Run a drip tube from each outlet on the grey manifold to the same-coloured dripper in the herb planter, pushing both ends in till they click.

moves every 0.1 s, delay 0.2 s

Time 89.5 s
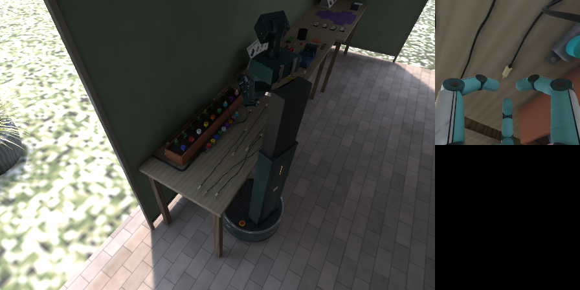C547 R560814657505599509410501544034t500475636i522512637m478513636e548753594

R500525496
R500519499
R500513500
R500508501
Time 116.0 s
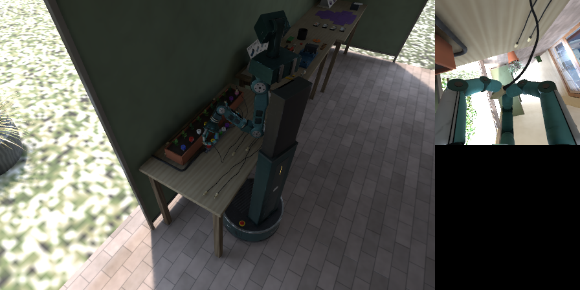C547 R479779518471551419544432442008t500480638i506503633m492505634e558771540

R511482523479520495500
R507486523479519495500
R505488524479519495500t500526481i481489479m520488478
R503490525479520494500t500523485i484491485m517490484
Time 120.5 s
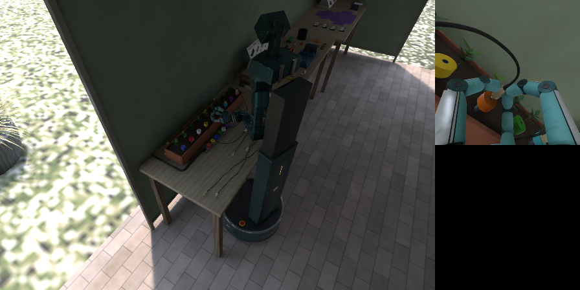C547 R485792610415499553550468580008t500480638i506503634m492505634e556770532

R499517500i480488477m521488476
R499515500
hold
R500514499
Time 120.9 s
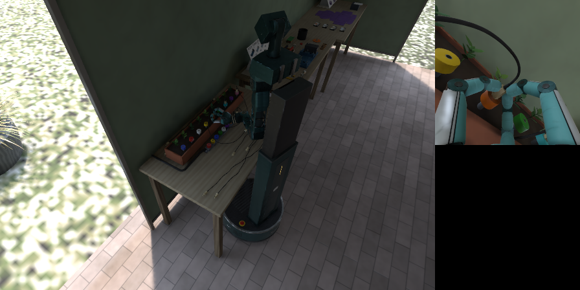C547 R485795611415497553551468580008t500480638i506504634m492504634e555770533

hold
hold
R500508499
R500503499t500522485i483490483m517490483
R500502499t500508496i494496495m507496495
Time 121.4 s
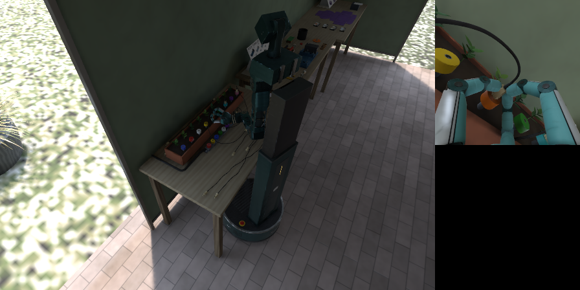C547 R485795611415497553551468580008t500480638i506504634m493504634e555771533

R501502498t500499500i501500500m499500500
R503501498t500499500i501501500
R504500497t500498500i502501500m498501500
Rt500498499i502501499m498501499
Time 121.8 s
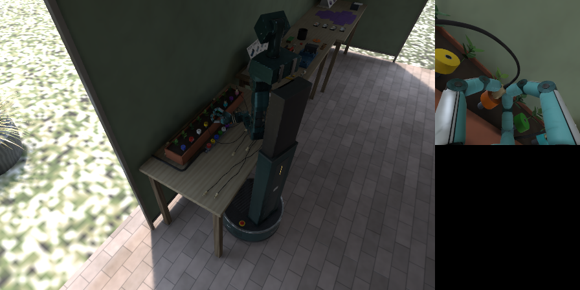C547 R485795611415500553550468580008t500478639i506504635m492504635e556771532

R501499499t500496498i507504500m493504500
Rt500497498i510506501m491505501
Rt500500499i509505502m492505502
Rt500503500
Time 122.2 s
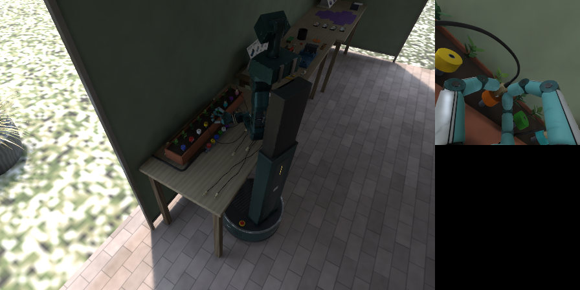C547 R486795610415500553550468580015t500475638i509505634m490506634e556770531

Rt500504500i503502501
R501500499t500501500i503502501m497502501
R504498497t500499499m497502500
R508495495i502501500
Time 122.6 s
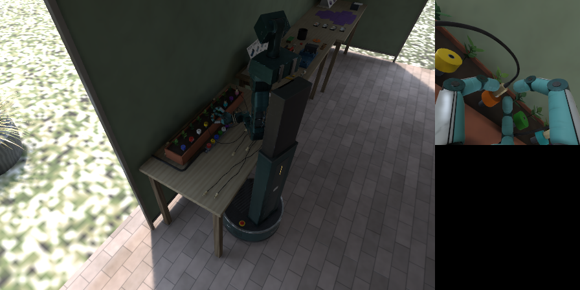C547 R486795610415500553550468580027t500477637i518510636m482510636e556770531

R513492493t500496500i504502500m496502500
R516490490t500498500i502501500m498501500
R518489488t500494500i506504500m494503500
R518487488t500499500i502501500m499501500
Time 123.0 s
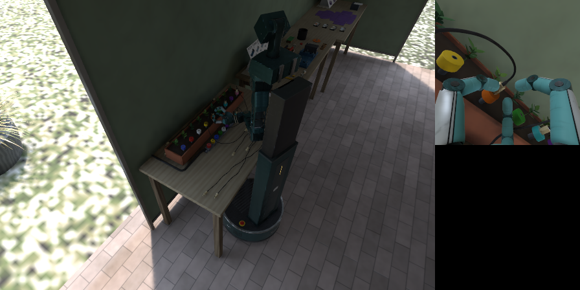C547 R490793608415500553550468580032t500475636i521512636m479512636e555770528

R513480490500497498500t500494501i506503501m494503501
R504472491499493494500t500493505i507504506m493504506
R484469485499488487500
R466472475498484481500m496502504
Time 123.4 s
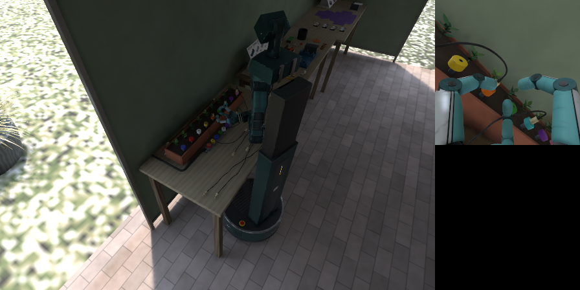C547 R496787603414501552548467581041t500471637i525514637m475514637e554769522

R460481462499484477500
R465490452500486475500
R476500444502488475500
R487507442504490476500t500499500
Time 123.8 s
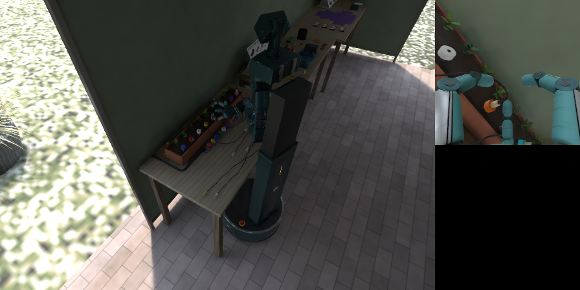C547 R485776592409525534522461589056t500464641i531518642m469518642e558770526

R498517442506489476500
R506525445508487477500t500501498i499499497m501499497
R510535450509484479500t500504499i496498499m504498499
R510541454509481482500t500502498i499499497m502499497
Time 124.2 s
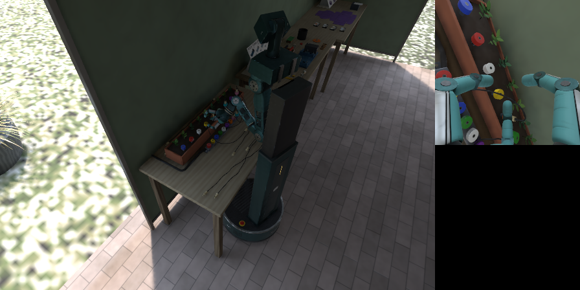C547 R479780568419555523493453588056t500464642i531518642m469518642e566769529

R506544459508478485500t500503496i496498496m504498496
R502542463506478489500t500505496i495497496m505497496
R499534471503481493500t500508498i497498498m503498498
R498524479501486495500t500502499i497498499m504498499
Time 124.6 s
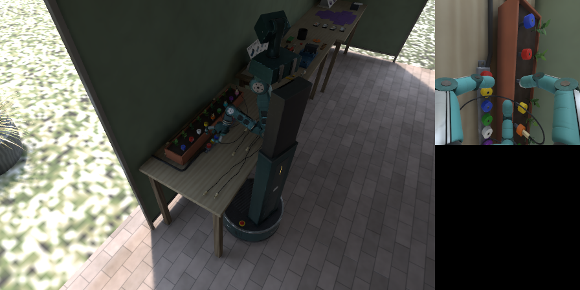C547 R483796549432572512459448575049t500467639i529516639m472516639e573769535

R499513489500492497500i496498499m504498500
R500504496500497499500t500499500
Rt500503500i499499499m501499499
Rt500507498i495497497m505497497
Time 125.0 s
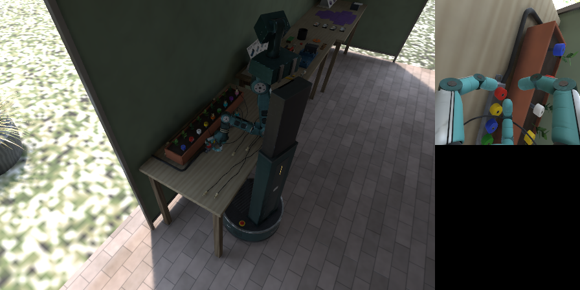C547 R482807539437577501440450563039t500471636i524514637m476514636e572769538

Rt500502500i499500500m501500500
R500495500t500502499i495497498m505497498e500495500
R500487500t500499502i501501502m498501502e500487500
R499479500t500500501m498501501e500480500
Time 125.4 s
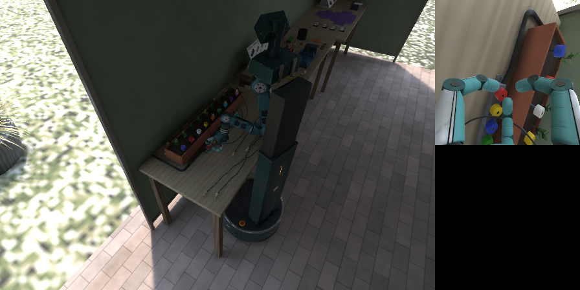C547 R482807539437577501440450562030t500476635i520512635m480511635e572769538

R500474500e499478500
R500473500e499478500
R500476500e499478500
R500479500e500478500
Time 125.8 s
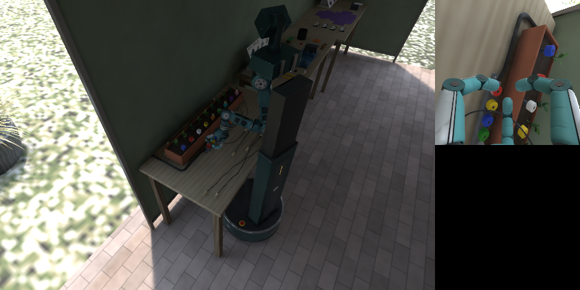C547 R482799539437577501440450562032t500475637i521512636m479512636e571762538

R500484500e501478500
R500491500e502484500
hold
hold
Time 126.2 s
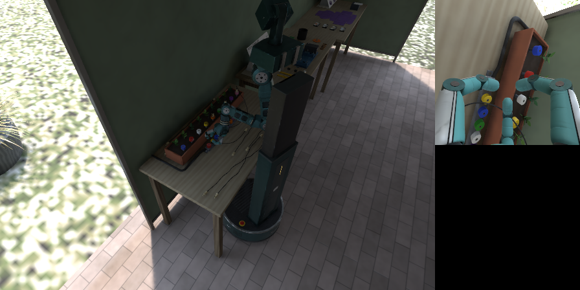C547 R482790539437577501440450562033t500475637i521512637m479512636e571753538

hold
hold
hold
B493500506
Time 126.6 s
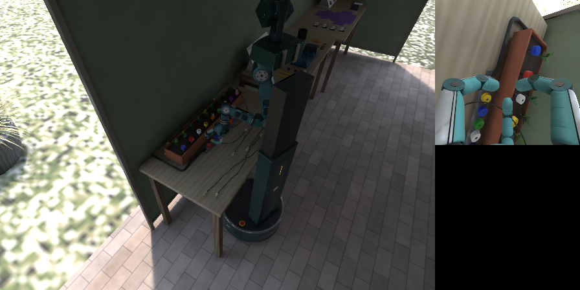C547 R482790539437577501440450562033t500475637i521512637m479512636e572751538

B480500517
B463499528
R503499495 B451499533
B445499537
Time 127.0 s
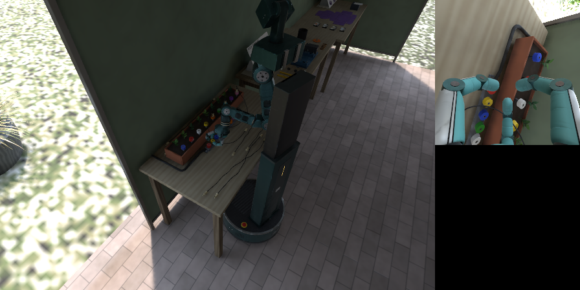C547 R484790532437578498437451560033t500475637i521512637m478512636e573751536

B446499538
B453500534
B466500525
B483501512
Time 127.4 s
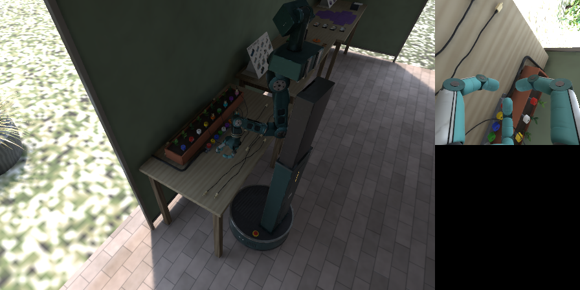C547 R502789504437577491430450551033t500475637i521512637m478512636e587751521

R496501504 B496501498
B502501485
B502501474
B501501461
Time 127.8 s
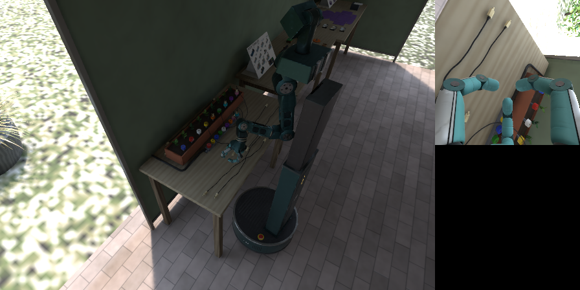C547 R506789499437577489429450550033t500475637i521512637m478512636e594751515

B500501449
R502499500 B499501438
B499501430
B499501425
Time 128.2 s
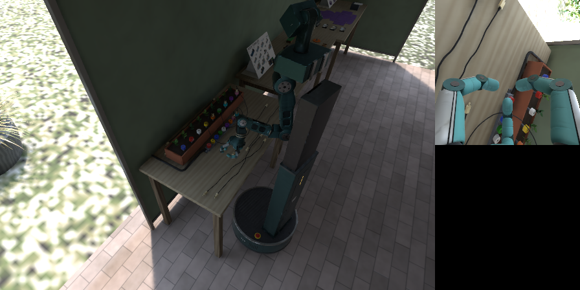C547 R506790510437577497436450558033t500475637i521512637m478512636e595751515

B500501422
B500501422
R501500500 B500501424
B500501430
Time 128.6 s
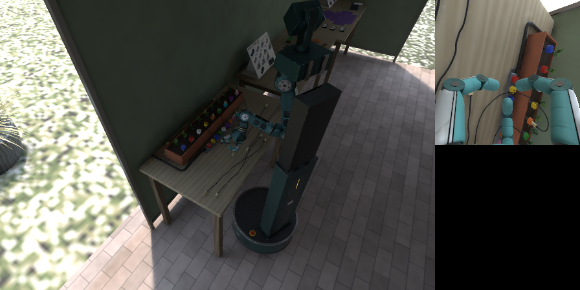C547 R510790528438577511450450571033t500475637i521512637m478512636e597751513

B500501438
B500501448
B500501459
R499500499 B500501471
